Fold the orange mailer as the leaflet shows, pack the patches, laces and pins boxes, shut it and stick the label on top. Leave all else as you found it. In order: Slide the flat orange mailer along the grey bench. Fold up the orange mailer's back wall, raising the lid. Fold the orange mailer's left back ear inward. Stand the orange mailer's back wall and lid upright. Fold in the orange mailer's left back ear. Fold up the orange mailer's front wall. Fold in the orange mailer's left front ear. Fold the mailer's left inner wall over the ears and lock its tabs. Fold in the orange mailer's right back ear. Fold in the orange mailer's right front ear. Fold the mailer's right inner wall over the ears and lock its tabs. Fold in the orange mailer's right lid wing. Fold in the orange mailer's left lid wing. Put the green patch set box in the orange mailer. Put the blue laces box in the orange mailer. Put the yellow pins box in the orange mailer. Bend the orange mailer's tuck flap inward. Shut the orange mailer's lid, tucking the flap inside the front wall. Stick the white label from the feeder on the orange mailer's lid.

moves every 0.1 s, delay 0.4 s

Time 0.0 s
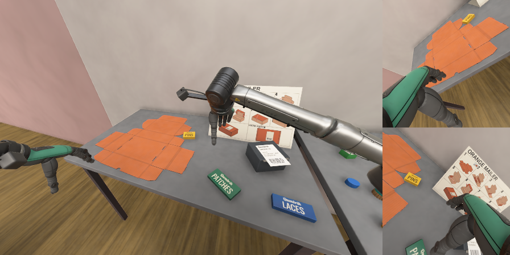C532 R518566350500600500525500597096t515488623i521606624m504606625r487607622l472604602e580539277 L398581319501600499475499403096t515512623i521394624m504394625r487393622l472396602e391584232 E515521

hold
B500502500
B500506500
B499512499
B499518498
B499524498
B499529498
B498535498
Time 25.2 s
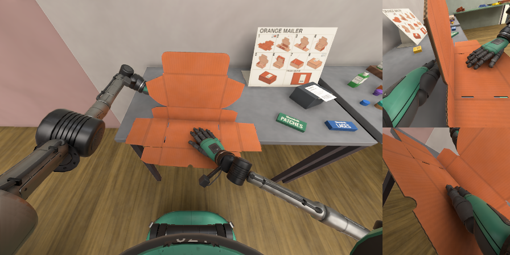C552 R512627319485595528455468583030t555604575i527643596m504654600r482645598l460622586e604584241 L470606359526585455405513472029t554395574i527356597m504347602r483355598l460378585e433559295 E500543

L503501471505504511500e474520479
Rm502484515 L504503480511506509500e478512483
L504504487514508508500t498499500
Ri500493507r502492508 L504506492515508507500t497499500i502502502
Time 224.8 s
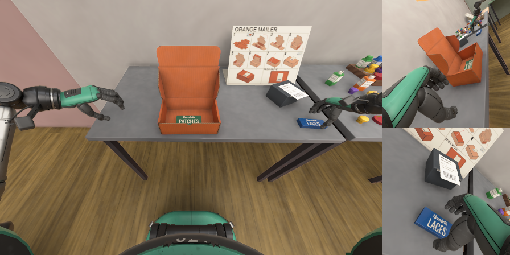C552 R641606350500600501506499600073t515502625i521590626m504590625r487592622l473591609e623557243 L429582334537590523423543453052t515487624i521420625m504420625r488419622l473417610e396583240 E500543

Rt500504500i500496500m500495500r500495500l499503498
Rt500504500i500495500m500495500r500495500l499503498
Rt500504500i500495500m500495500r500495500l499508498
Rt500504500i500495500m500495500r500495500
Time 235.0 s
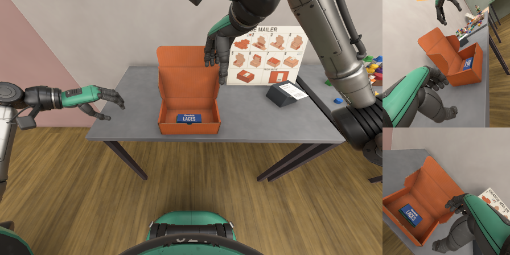C552 R518544341500600501471499596080t515499624i521594626m504594625r488595622l472595607e591545293 L429582335537590523423543454052t515487624i521420625m504420625r488419622l473417610e396583240 E500543

R512501504
hold
hold
hold
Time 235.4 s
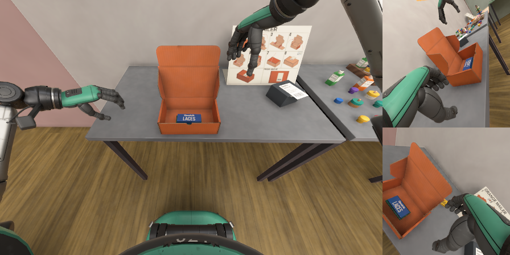C552 R537544349500600501463499593080t515499624i521594626m504594625r488595622l472595607e603544284 L429582335537590523423543453052t515487624i521420625m504420625r488419622l473417610e396583240 E500543

hold
B502500500
B508500499
B518500499
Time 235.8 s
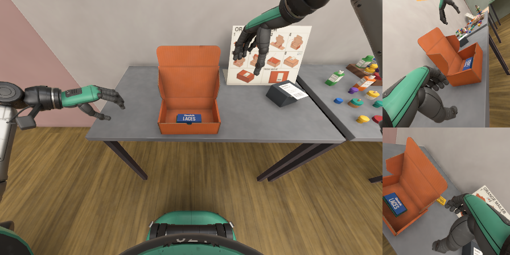C552 R540544350500600501462499593080t515499624i521594626m504594625r488595622l472595607e604545283 L429582335537590523423543453052t515487624i521420625m504420625r488419622l473417610e396583240 E500543

B527500498
B533500498
B535499497
B535499498
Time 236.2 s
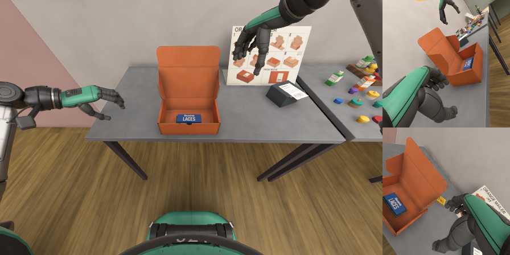C551 R540544350500600501462499593080t515499624i521594626m504594625r488595622l472595607e604545284 L429582335537590523423543454052t515487624i521420625m504420625r488419622l473417610e396583241 E500543

B531499498
B525500498
B517500499
B509500500
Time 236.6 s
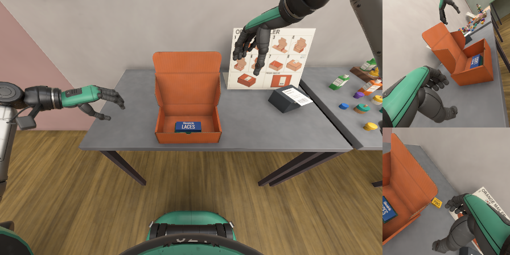C552 R540544350500600501462499593080t515499624i521594626m504594625r488595622l472595607e604545283 L429582335537590522423543453052t515487624i521420625m504420625r488419622l473417610e396583240 E500543

hold
hold
hold
hold
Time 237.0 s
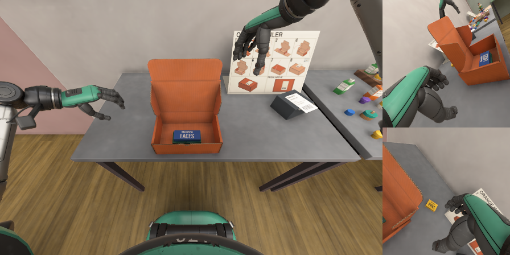C552 R540544350500600501462499593080t515499624i521594626m504594625r488595622l472595607e604545283 L429582335537590522423543453052t515487624i521420625m504420625r488419622l473417610e396583240 E500543

hold
hold
hold
hold
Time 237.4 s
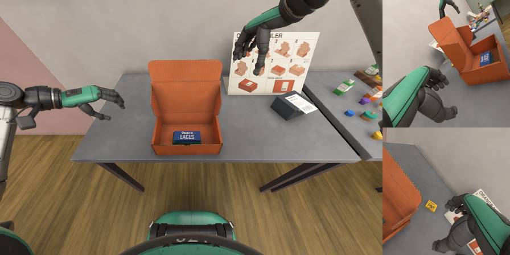C552 R540544350500600501462499593080t515499624i521594626m504594625r488595622l472595607e604545283 L429582335537590523423543454052t515487624i521420625m504420625r488419622l473417610e396583240 E500543

R493506519
R486513539
R481518550
R481517550
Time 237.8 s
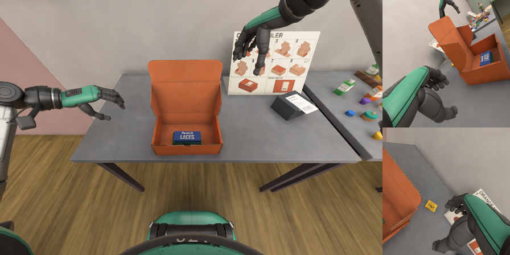C552 R540544350500600501462499593080t515499624i521594626m504594625r488595622l472595607e604545283 L429582335537590523423543453052t515487624i521420625m504420625r488419622l473417610e396583240 E500543

R482517549
R483518546
R485524541
R488531534
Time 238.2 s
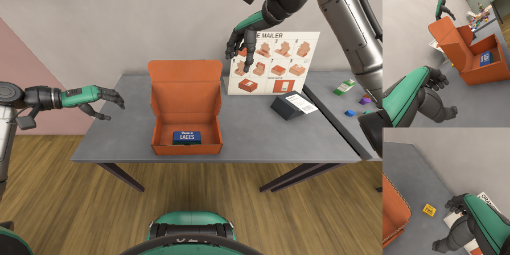C552 R536548362500600500462500593080t515499624i521594626m504594625r488595622l472595607e596545289 L429582335537590523423543453052t515487624i521420625m504420625r488419622l473417610e396583240 E500543

R492540524
R495548516501500500500
R497552511
R497554508e497518496
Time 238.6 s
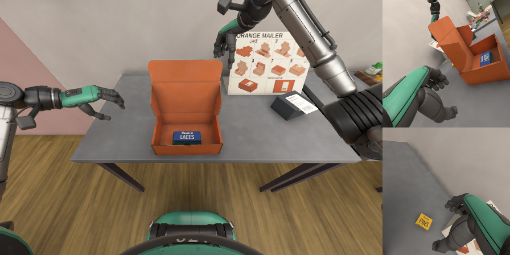C552 R528556381500600500462500593080t515499624i521594626m504594625r488595622l472595607e583544296 L429582335537590523423543453052t515487624i521420625m504420625r488419622l473417610e396583240 E500543

R497554507
R498552506
R499546503501499500500
R500538501
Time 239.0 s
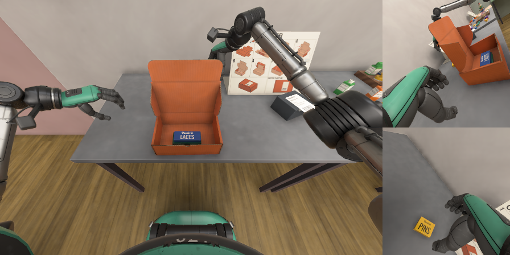C552 R525574389500600500462500592080t515499624i521594626m504594625r488595622l472595607e578550297 L429582335537590523423543453052t515487624i521420625m504420625r488419622l473417610e396583240 E500543

R500523500
hold
R500500500
hold
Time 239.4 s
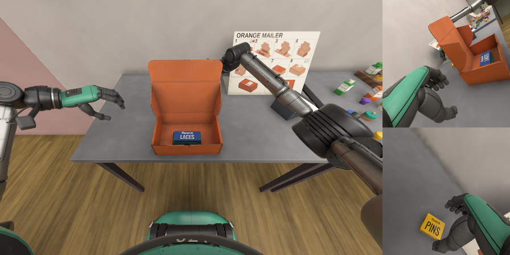C552 R524596391500600501461499592080t515499624i521594626m504594625r488595622l472595607e576557295 L429582335537590523423543453052t515487624i521420625m504420625r488419622l473417610e396583240 E500543

R500501501
R500510503
R499519505
R500524504
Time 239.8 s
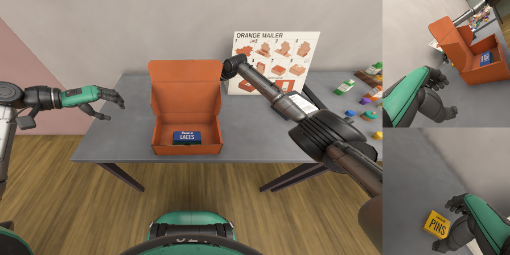C552 R525602391500600501461499592080t515499624i521594626m504594625r488595622l472595607e575559294 L429582335537590523423543453052t515487624i521420625m504420625r488419622l473417610e396583240 E500543

R500521502
R500513500500501500500
hold
hold
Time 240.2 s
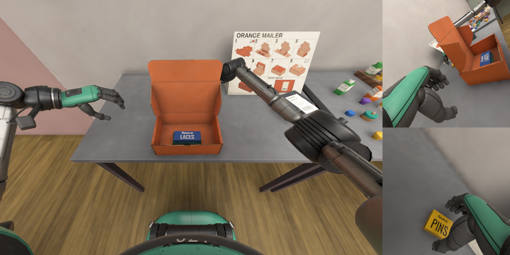C552 R524607393500600501461499592080t515499624i521594626m504594625r488595622l472595607e573560294 L429582335537590523423543453052t515487624i521420625m504420625r488419622l473417610e396583240 E500543

Rt500503500i500499500m500497500r500498500l500497501
Rt500505500i500496500m500495500r500495500l500495502
R500500500m500495500l500495502
Rt500505500i500496500m500495500r500495500l500495500
R500500500t500505500i500496500m500495500r500495500
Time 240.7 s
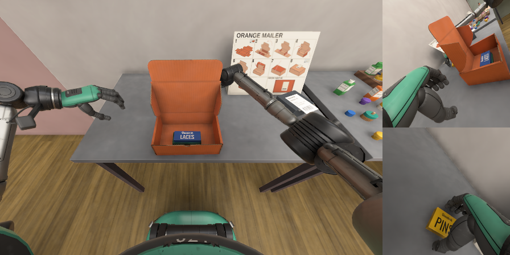C552 R524611393500600501462499592080t515499624i521594626m504594625r488595622l472595607e571561294 L429582335537590523423543453052t515487624i521420625m504420625r488419622l473417610e396583240 E500543

Ri500496500m500495500r500495500l500497500
Rt500504500i500496500m500495500r500495500l500495500
Rt500504500i500496500m500495500r500495500
Rt500504500i500496500m500495500r500495500l500496500
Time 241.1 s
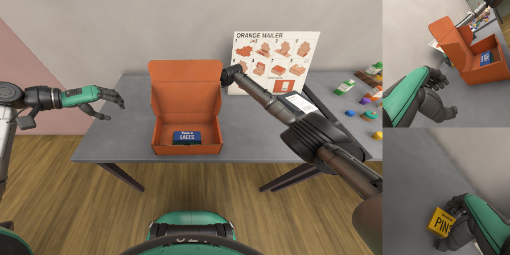C552 R524612393500600501462499592070t515504624i521590626m504589625r488590622l473587610e571562294 L429582335537590523423543453052t515487624i521420625m504420625r488419622l473417610e396583240 E500543

Rt500504500i500496500m500495500r500495500l500496500
Rt500504500i500496500m500495500r500495500l500496500
Rt500504500i500495500m500495500r500495500l500496500
Rt500499500i500495500m500500499r500495500l500496500
